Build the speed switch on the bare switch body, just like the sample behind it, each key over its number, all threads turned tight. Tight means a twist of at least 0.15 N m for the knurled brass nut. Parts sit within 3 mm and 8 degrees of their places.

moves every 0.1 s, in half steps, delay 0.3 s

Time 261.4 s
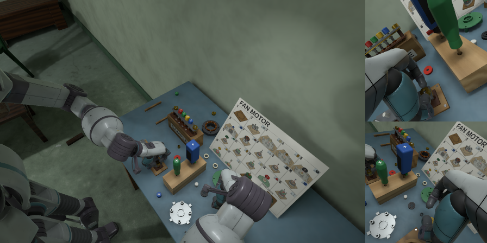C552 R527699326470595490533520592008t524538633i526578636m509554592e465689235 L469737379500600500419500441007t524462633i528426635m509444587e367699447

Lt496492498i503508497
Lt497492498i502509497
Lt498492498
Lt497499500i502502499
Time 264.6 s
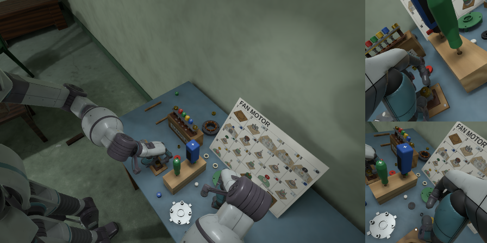C552 R527699326470595490533520592008t524538633i526578636m509554592e465689235 L469737379500600500419500441010t517463634i535423635m509444587e367699447

Lt501492498i500508498
Lt499494499i501507498
Lt498495499
Lt497495499i503506498
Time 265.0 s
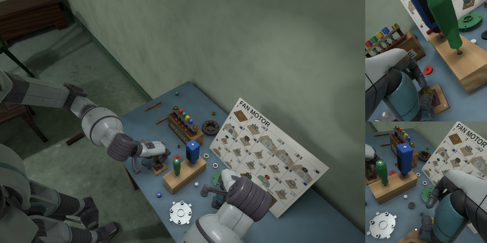C552 R527699326470595490533520592008t524538633i526578636m509554592e465689235 L469737379500600500419500441008t525462632i527425634m509444587e367699447

Lt497494499i504506498
Lt496494499i504507498
Lt496493499i504508498
Lt496492499i503508498
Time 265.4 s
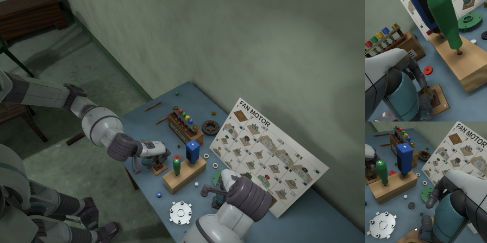C552 R527699326470595490533520592008t524538633i526578636m509554592e465689235 L469737379500600500419500441006t522461633i529426635m509444587e367699447

Lt497492498i502508497
Lt498492498
Lt496499500i502501500
Lt495502500i503498500
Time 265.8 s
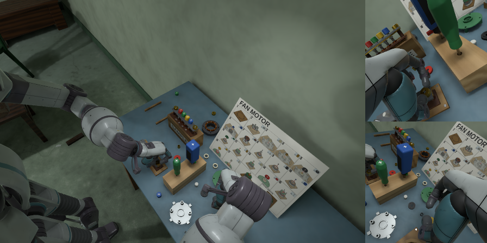C552 R527699326470595490533520592008t524538633i526578636m509554592e465689235 L469736379500600500419500441002t516459634i536429635m509444587e367699447

Lt496504500i503497500
Lt501505500i500495500
Lt508505500i494494500
Lt513505500i489494500
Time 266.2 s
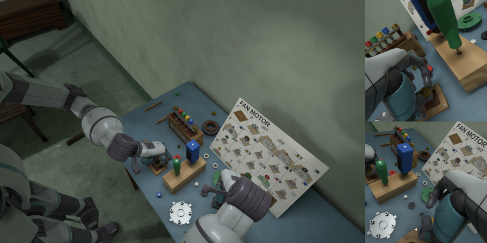C552 R527699326470595490533520592008t524538633i526578636m509554592e465689235 L469737379500600500419500441001t510458633i539429635m509444587e367699447

Lt512503500i489496500
Lt507500499i493501499
Lt503496499i497505498
Lt502493499i500508498
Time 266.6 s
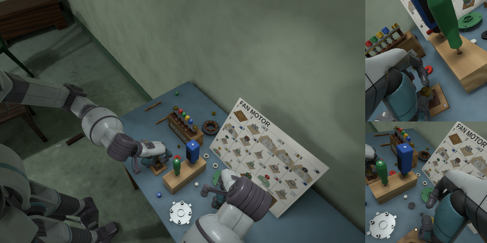C552 R527699326470595490533520592008t524538633i526578636m509554592e465689235 L469737379500600500419500441011t519464633i532422635m509444587e367699447

Lt500493499i501508498
Lt499495499
Lt498495498i502506498
Lt497495499i503506498
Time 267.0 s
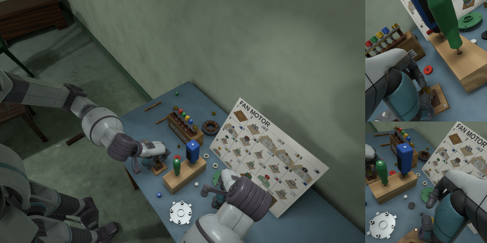C552 R527699326470595490533520592008t524538633i526578636m509554592e465689235 L469737379500600500419500441007t524461633i527425634m509444587e367699447

Lt496494499i505507498
Lt495493499
Lt496492498i504508497
Lt497492498i503509497
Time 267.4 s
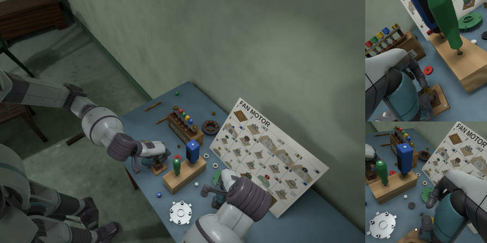C552 R527699326470595490533520592008t524538633i526578636m509554592e465689235 L469737379500600500419500441006t522461633i529426635m509444587e367699447

Lt498492498
L500504500t497498500i502503500
Lt496501500i502499500
Lt496503500i502497500
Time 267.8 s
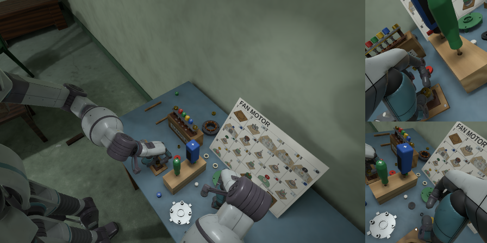C552 R527699326470595490533520592008t524538633i526578636m509554592e464689235 L469736379500600500419500441001t514458633i537429635m509444587e367699447

Lt499505500i501496500
Lt505505500i496494500
Lt511505500i491494500
Lt513504500i489495500
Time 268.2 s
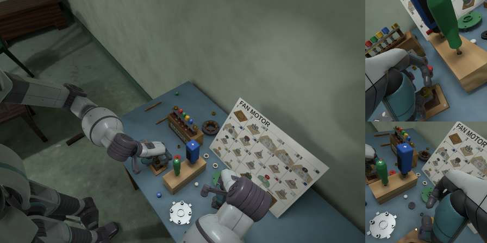C552 R527699326470595490533520592008t524538633i526578636m509554592e465689235 L469737379500600500419500441003t510459633i540429635m509444587e367699447

Lt510501500i492499500
Lt505498499i496503499
Lt502494499i499507499
Lt501493498i500508498
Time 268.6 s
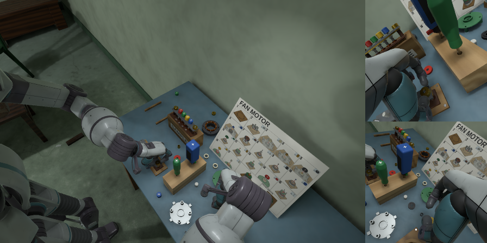C552 R527699326470595490533520592008t524538633i526578636m509554592e465689235 L469737379500600500419500441012t522465633i530422635m509444587e367699447

Lt499494499
Lt498494499i502506498
Lt497494499i503506498
Lt496494499i504507498
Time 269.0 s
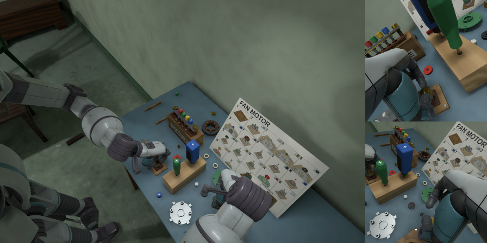C552 R527699326470595490533520592008t524538633i526578636m509554592e465689235 L469737379500600500419500441007t525462633i527425635m509444587e367699447

Lt496493498i504508497
Lt496492498i504508497
Lt496492498i503508497
Lt498492498i502508497
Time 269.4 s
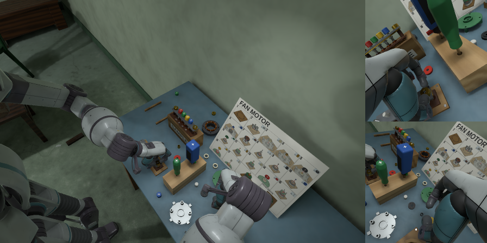C552 R527699326470595490533520592008t524538633i526578636m509554592e465689235 L469737379500600500419500441006t520461634i531426635m509444587e367699447

Lt499492499i500507498
Lt496500500i502500500
Lt496503500i503497500
Lt497504500i503496500
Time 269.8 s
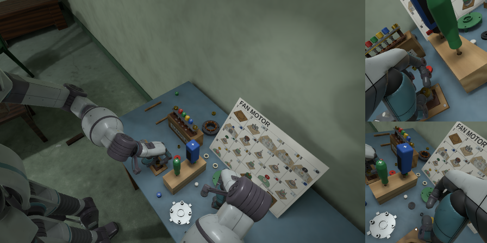C552 R527699326470595490533520592008t524538633i526578636m509554592e465689235 L469737379500600500419500441000t514458633i537430635m509444587e367699447

Lt502505500i499494500
Lt508505500i492494500
Lt512505500i488494500
Lt511503500i490497500
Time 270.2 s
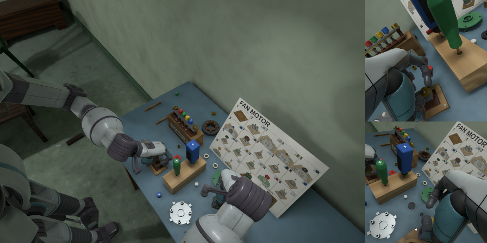C552 R527699326470595490533520592008t524538633i526578636m509554592e465689235 L469737379500600500419500441005t511461633i540427635m509444587e367699447

Lt507499499i494502499
Lt503495499i498506499
Lt501493499i500509499
Lt500494499i501507499
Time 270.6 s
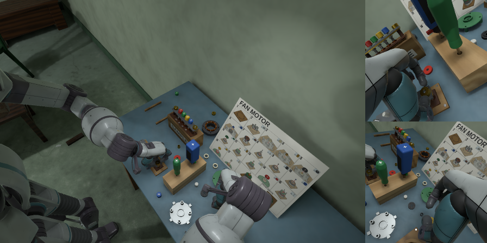C552 R527699326470595490533520592008t524538633i526578636m509554592e465689235 L469737379500600500419500441012t523465633i528421635m509444587e367699447

Lt499495499
Lt498494499i503506498
Lt497494498
Lt496494498i504507497
